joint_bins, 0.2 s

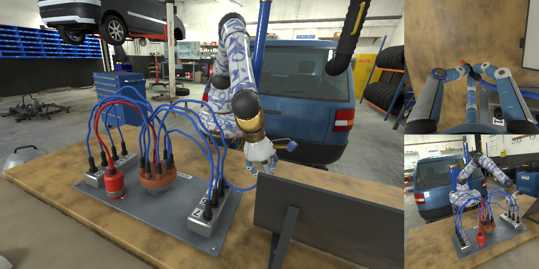R joints -22 48 5 87 26 49 44, 490 312 89, -19 34 -92, 77 -53 -36, 10, tips 0 -12 144, 12 5 145, -12 7 145. Torso joints 584. Base. Camera 1009 312 432, -84 -37 -39, -41 91 3

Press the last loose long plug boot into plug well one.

115 99 116 162 110 90 124 0 128 128 128 127 129 128 128 128 128 128 128 128 128
